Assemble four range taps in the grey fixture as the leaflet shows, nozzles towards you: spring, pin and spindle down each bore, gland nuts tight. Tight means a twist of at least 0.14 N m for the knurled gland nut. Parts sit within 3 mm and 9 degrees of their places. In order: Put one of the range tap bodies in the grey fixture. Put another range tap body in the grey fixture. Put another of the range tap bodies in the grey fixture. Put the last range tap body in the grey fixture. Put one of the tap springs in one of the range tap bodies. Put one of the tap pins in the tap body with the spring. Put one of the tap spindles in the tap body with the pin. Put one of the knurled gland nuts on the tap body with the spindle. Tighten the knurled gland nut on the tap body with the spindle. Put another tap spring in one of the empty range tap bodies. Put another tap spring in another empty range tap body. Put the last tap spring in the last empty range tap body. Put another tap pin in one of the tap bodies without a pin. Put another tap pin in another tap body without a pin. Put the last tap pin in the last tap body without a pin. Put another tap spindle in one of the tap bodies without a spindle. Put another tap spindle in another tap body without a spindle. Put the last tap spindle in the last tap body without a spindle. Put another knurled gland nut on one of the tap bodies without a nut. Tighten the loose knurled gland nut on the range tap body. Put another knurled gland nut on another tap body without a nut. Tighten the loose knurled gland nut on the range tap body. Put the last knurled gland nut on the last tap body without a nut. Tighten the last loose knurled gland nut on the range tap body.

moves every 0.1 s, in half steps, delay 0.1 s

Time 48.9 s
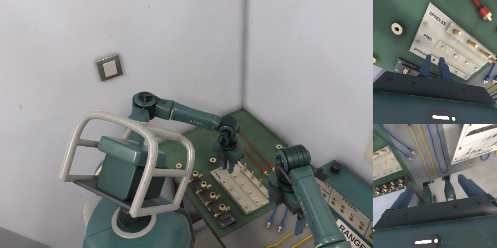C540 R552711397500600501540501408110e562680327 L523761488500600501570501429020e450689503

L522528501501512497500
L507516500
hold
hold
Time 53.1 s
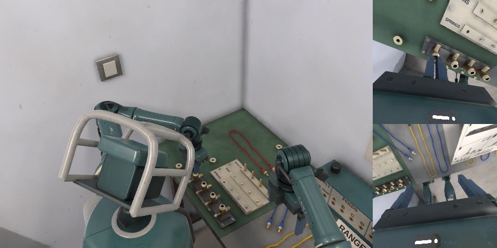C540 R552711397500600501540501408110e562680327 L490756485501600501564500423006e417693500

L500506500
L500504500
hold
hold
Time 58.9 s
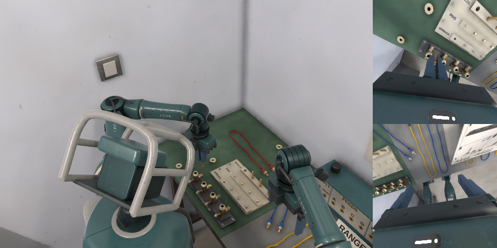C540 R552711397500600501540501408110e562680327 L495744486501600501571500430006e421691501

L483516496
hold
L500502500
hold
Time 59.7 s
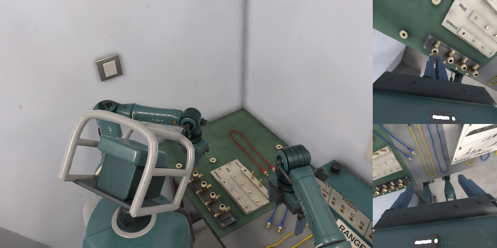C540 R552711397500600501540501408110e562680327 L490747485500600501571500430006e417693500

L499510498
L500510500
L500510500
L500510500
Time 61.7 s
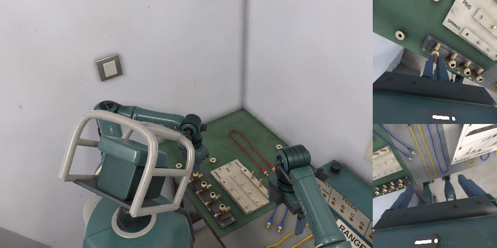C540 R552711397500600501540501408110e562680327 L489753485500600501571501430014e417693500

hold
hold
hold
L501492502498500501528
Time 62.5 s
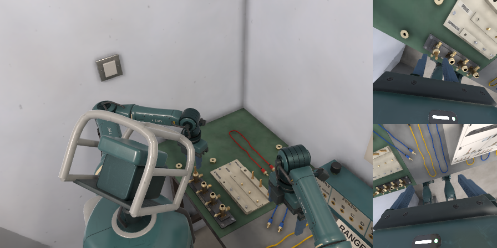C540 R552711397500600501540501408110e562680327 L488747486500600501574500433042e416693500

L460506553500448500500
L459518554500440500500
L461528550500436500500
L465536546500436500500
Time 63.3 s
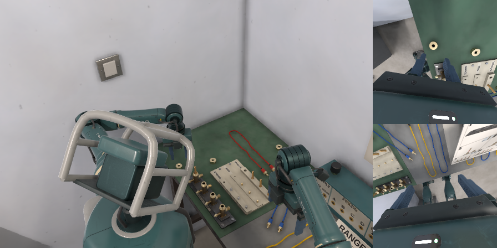C540 R552711397500600501540501408110e562680327 L474758505499600501599500512044e401697493

L493552511500468500500
L496538505500484500500
L498518501502494499500
hold
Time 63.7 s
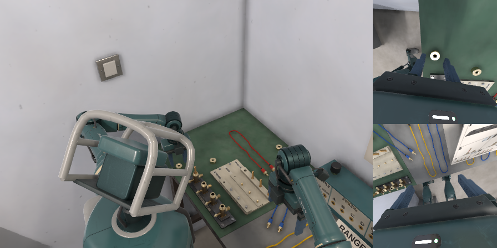C540 R552711397500600501540501408110e562680327 L472768508499600500595501532044e401697493

hold
hold
L503510501
L503520501
L500524500
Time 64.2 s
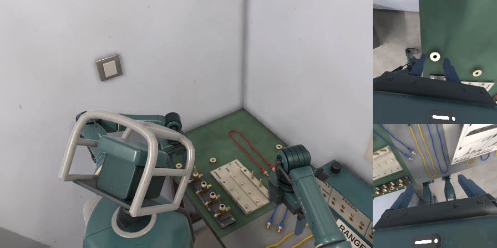C540 R552711397500600501540501408110e562680327 L472769507500600501595500532044e401697493

L500522500
L500516500
L500510500
hold
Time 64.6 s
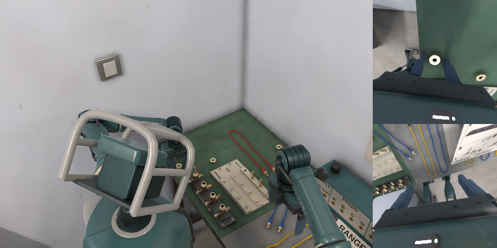C540 R552711397500600501540501408110e562680327 L472773508500600501595500532044e402697493

hold
L500500500500500500470
hold
hold
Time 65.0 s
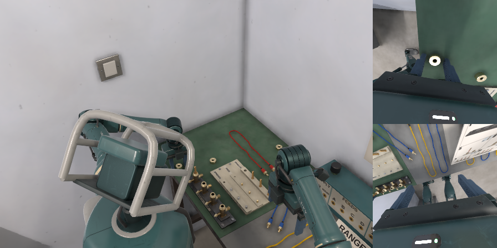C540 R552711397500600501540501408110e562680327 L472774507500600501595500532039e402697493

hold
hold
hold
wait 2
L502474499500484500500
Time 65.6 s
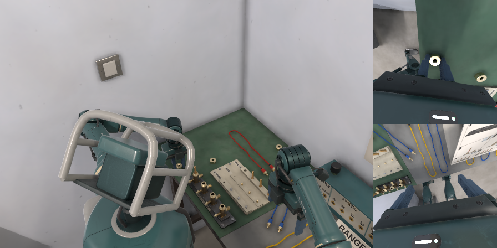C540 R552711397500600501540501408110e562680327 L472774508500600501595500532025e402697493

L502448496500466500500
L508438490500450500500
L512446485498440501500
L515454483498434501500
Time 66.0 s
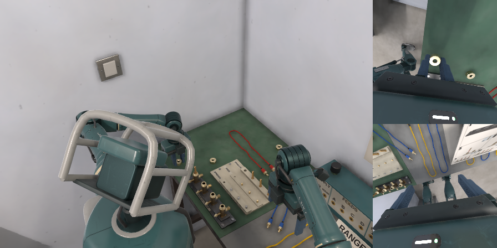C540 R552711397500600501540501408110e562680327 L473765506500600501586500551025e401697492

L516460480499432498500e503508501
L517464478499432498500
L517468475500432500500
L519472474500430500500
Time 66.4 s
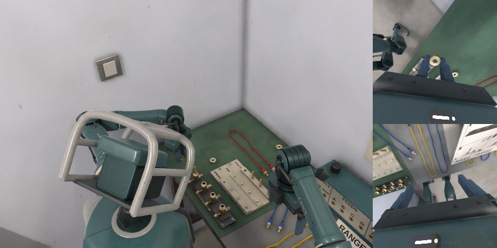C540 R552711397500600501540501408110e562680327 L476756502500600500552500585025e402698493

L519474474500430500500
L521476473500432500500
L523476469500432500500
L524478466499432498500
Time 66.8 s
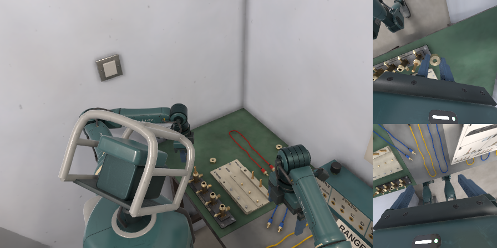C540 R552711397500600501540501408110e562680327 L481751497500600500504500600025e405696495

L525478465499432498500
L527478464500436500500
L529482463500442500500
L525496468500458500500
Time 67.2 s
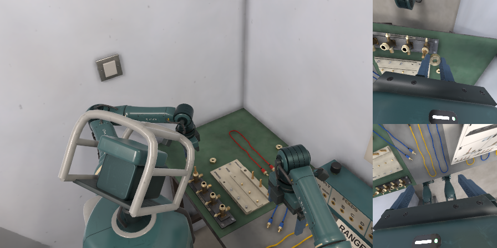C540 R552711397500600501540501408110e562680327 L486746490500600500458500591025e411694498

L518508477500476500500
L509510487500490500500
hold
hold
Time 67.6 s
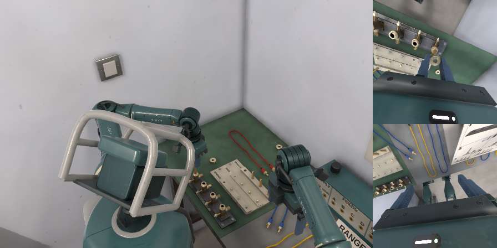C540 R552711397500600501540501408110e562680327 L490746485500600500440500580025e416693500

hold
L500502500
L500506500
L500510500500498500500
L500512500
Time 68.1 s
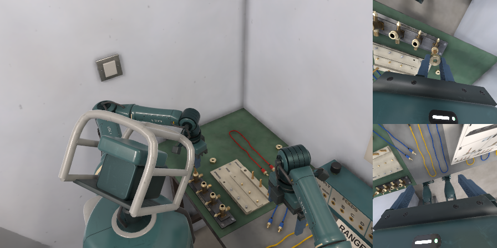C540 R552711397500600501540501408110e562680327 L490747485500600500440500580025e416693500

L501512502
L501512502
L500510500
L500510500
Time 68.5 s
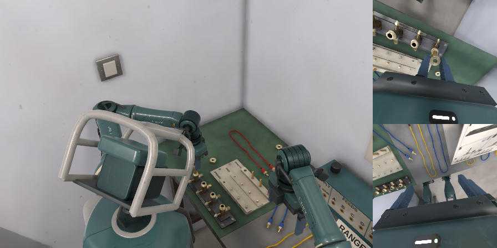C540 R552711397500600501540501408110e562680327 L490750485500600500439500579025e416693500

L500512500
L500512500
L500512500
L500510500
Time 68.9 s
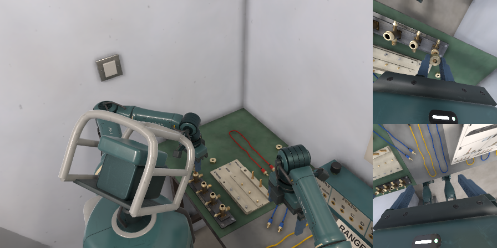C540 R552711397500600501540501408110e562680327 L490752485500600500439500579025e416693500

L500512500
L500512500
L500512500
L500510500
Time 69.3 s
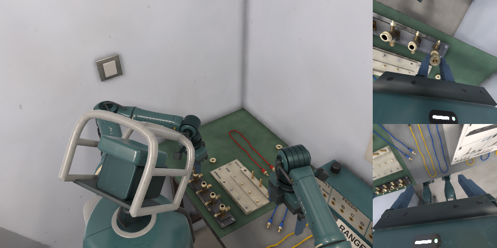C540 R552711397500600501540501408110e562680327 L490754485500600500439500579025e416693500

L500510500
L500512500
L500512500
L500512500
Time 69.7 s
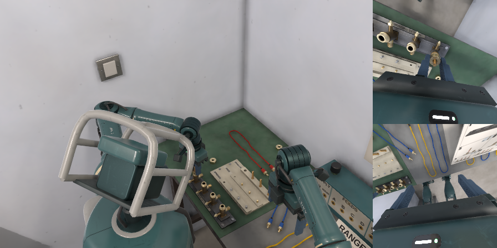C540 R552711397500600501540501408110e562680327 L490757485500600500439500579025e416694500

L500510500
L500510500
L500500500
hold
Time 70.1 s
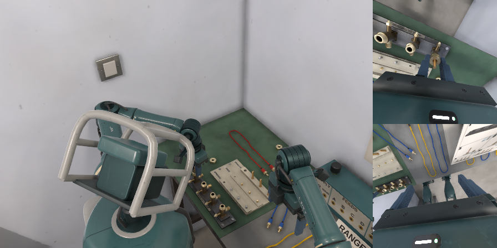C540 R552711397500600501540501408110e562680327 L490758485501600500439500579025e417694500

hold
hold
hold
hold
L500500500500542500500
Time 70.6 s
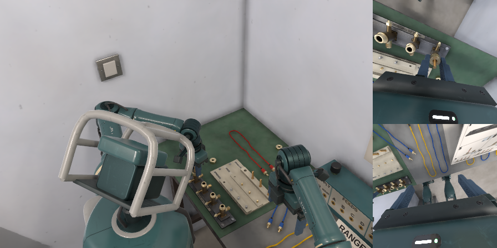C540 R552711397500600501540501408110e562680327 L490758485500600500439500579025e417694500

L500500500500586500500
L500500500501604502500
L500500500503604501500
L500500500503606501500
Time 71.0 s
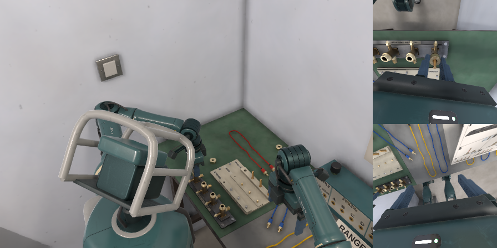C540 R552711397500600501540501408110e562680327 L490758485500600500482500598025e417694500

L499498503501604502500
L499498503501604502500
L501498502503604501500
L500500500503606501500
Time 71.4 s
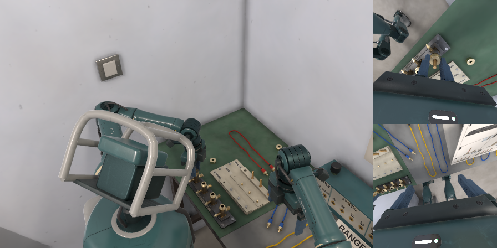C540 R552711397500600501540501408110e562680327 L490758485500600500555500583025e416694500

L501500502503606501500
L501498502502606499500
L501498502502606499500
L501498502502606499500
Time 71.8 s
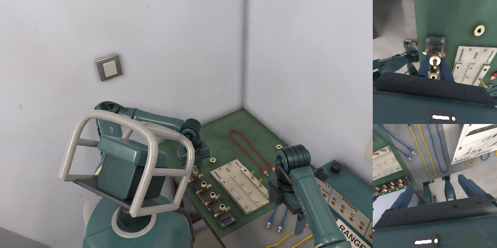C540 R552711397500600501540501408110e562680327 L490758485500600501598499522025e417694500

L501498502503606501500
L501498502503604501500
L500500500503604501500
L500500500502606499500
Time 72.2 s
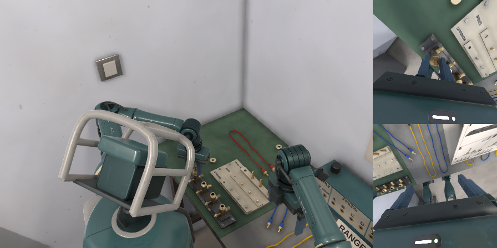C540 R552711397500600501540501408110e562680327 L490758485501600502586500448025e416694500

L500500500502606499500
L500500500503604501500
L500500500503598501500
L501500502501564502500
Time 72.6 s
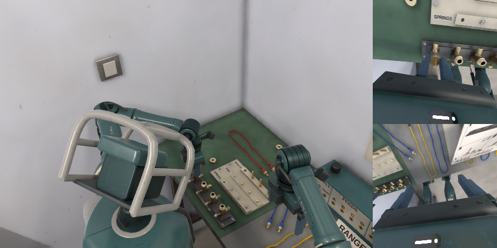C540 R552711397500600501540501408110e562680327 L490758485502600501527501404025e416694500

hold
hold
L500500500502500499500
hold
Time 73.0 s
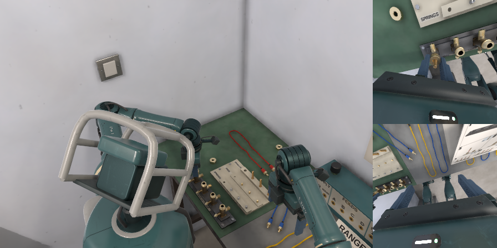C540 R552711397500600501540501408110e562680327 L490758485502600501499501400025e416694500

hold
hold
L501500502500456500514
L501500502499410498508
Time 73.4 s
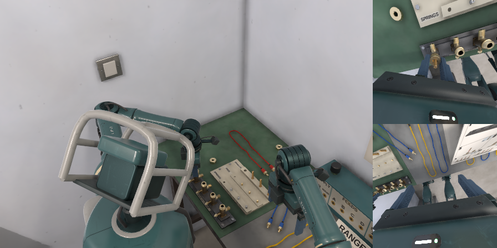C540 R552711397500600501540501408110e562680327 L490758485502600501499501400025e416694500

L500500500499388498500
L499500498497386499500
L500500500497386499500
L500500500499386498500
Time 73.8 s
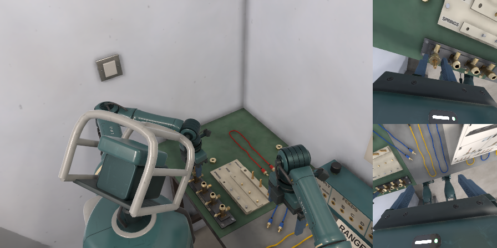C540 R552711397500600501540501408110e562680327 L490758485502600502565500424033e416694500

L500500500500388500500
L500500500497388499500
L500500500499386498500
L500500500499386498500
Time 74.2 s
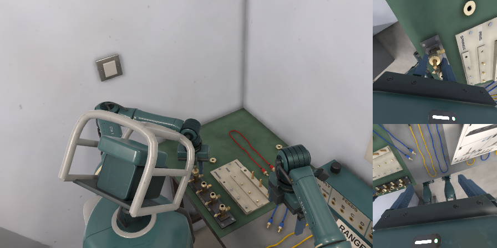C540 R552711397500600501540501408110e562680327 L490758485501600502600499496033e416694500

L500500500499388498500
L500500500497388499500
L500500500497388499500
L500500500499386498500
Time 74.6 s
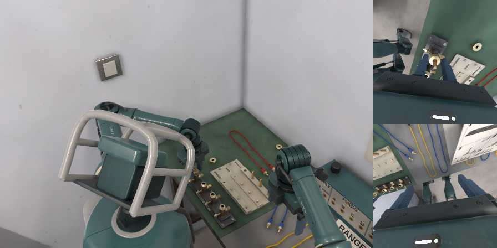C540 R552711397500600501540501408110e562680327 L490758485500600501571499570033e416694500

L500500500499386498500
L500500500500388500500
L500500500498388501500
L500500500499388498500
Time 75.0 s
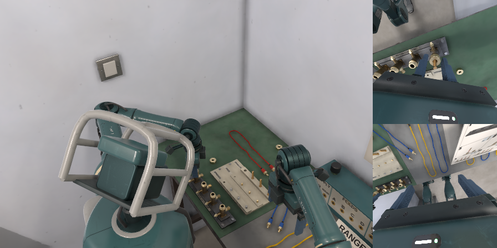C540 R552711397500600501540501408110e562680327 L490758485500600501497499600033e416694500

L500500500499386498500
L500500500499386498500
L500500500499386498500
L500500500499388498500
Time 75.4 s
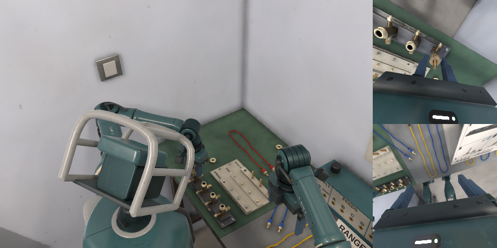C540 R552711397500600501540501408110e562680327 L490758485501600500425501566033e416694500

L499500498497388499500
L500500500497386499500
L500500500500386500500
L500500500500388500500
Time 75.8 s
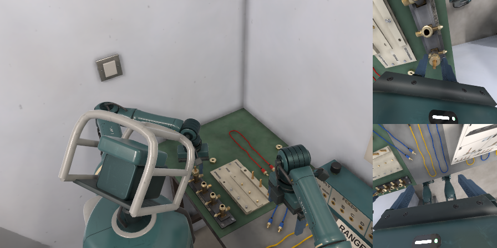C540 R552711397500600501540501408110e562680327 L490758485502600500400502490033e416694500

L500500500499388498500
L500500500499394498500
L500500500497432499500
L500500500498474501500
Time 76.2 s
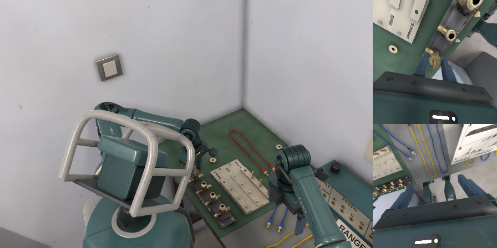C540 R552711397500600501540501408110e562680327 L490758485502600501438502422033e416694500

hold
hold
L500500500500546500481
L500500500502592499500
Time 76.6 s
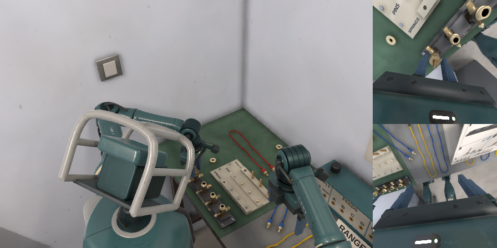C540 R552711397500600501540501408110e562680327 L490758485502600501448501415033e416694500

L500500500502612499500
L500500500501612502500
L500500500501614502500
L500500500503614501500
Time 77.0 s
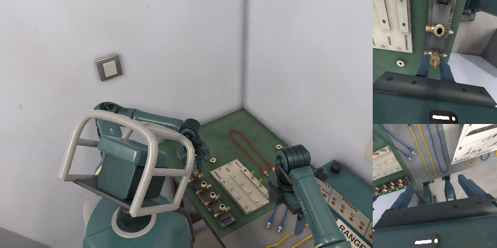C540 R552711397500600501540501408110e562680327 L490758485502600500404501471025e416694500

L500500500503614501500
L500500500503614501500
L501500502501614502500
L501500502500614500500
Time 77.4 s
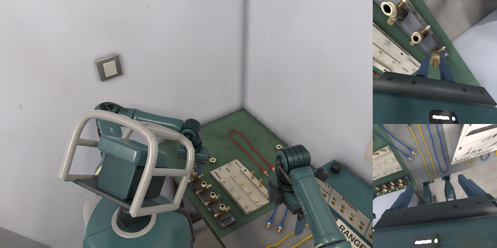C540 R552711397500600501540501408110e562680327 L490758485501600500413501550025e416694500

L501500502502612499500
L500500500502612499500
L500500500503614501500
L500500500503614501500
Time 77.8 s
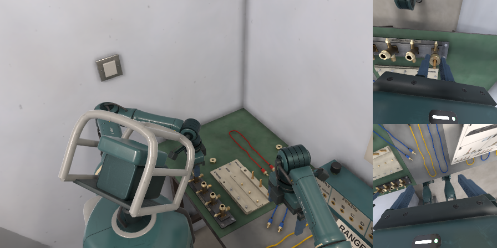C540 R552711397500600501540501408110e562680327 L490758485500600500477500597025e416694500

L501500502503614501500
L501500502503612501500
L501500502503614501500
L501500502502614499500
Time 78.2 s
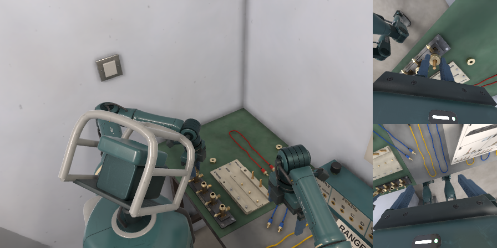C540 R552711397500600501540501408110e562680327 L490758484500600501556499583025e416695500

L501500502502614499500
L501500502503612501500
L501500502503614501500
L501500502502614499500
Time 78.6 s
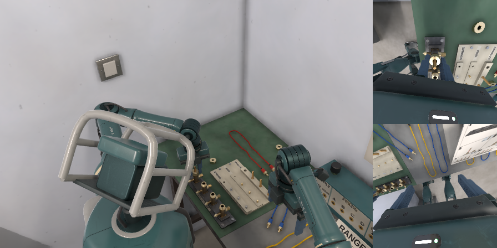C540 R552711397500600501540501408110e562680327 L489758485500600501599499516025e416695500

L501500502502614499500
L501500502502612499500
L503500501503612501500
L503500501503614501500
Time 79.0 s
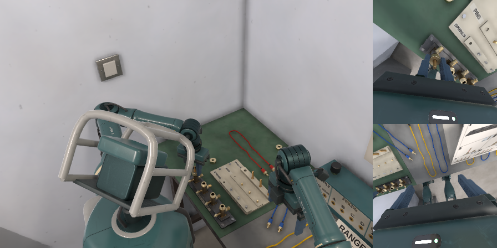C540 R552711397500600501540501408110e562680327 L489758485501600501579500438025e416695500

L500500500503614501500
L500500500500606500500
L500500500500568500500
hold
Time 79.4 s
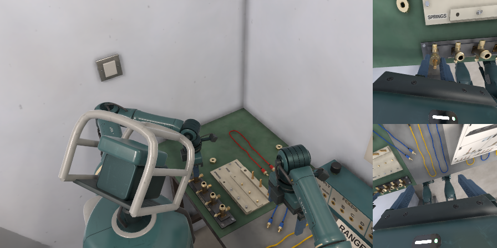C540 R552711397500600501540501408110e562680327 L490759485502600501510501401025e416695500

hold
hold
hold
L500500500500454500514
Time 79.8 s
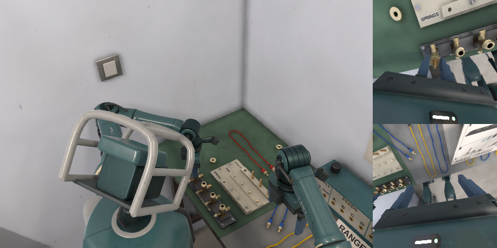C540 R552711397500600501540501408110e562680327 L490759485502600501499501400025e416695500

L500500500500410500508
L500500500499390498500
L500502500499388498500
L500500500497386499500
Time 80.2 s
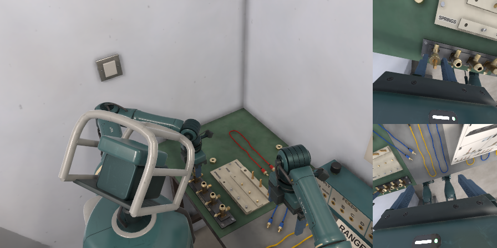C540 R552711397500600501540501408110e562680327 L490758485502600502557500418033e416695500

L500500500497386499500
L500500500499386498500
L500500500499386498500
L500500500499386498500
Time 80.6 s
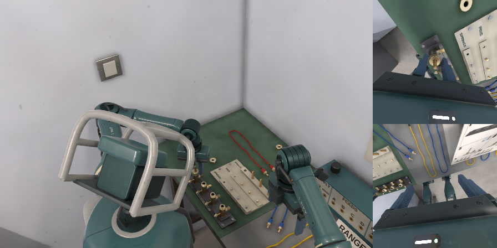C540 R552711397500600501540501408110e562680327 L490759485501600502599499486033e416695500

L500500500499386498500
L500500500499388498500
L500500500497386499500
L500500500497388499500
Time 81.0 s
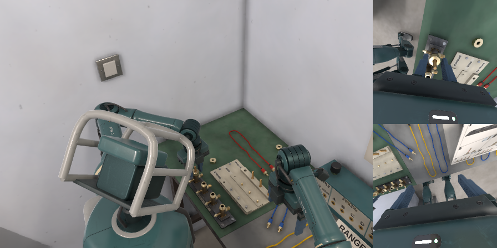C540 R552711397500600501540501408110e562680327 L490759485501600502578498563033e416695500

L500500500499388498500
L500500500500388500500
L500500500499386498500
L500500500499386498500
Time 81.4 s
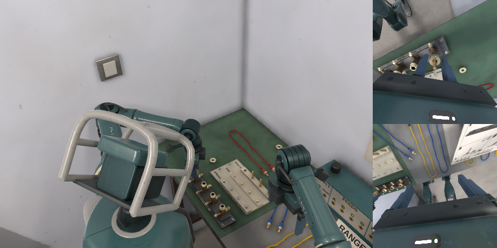C540 R552711397500600501540501408110e562680327 L490759485500600501507499600033e416695500

L500500500499388498500
L500500500497388499500
L500500500497386499500
L500500500499386498500
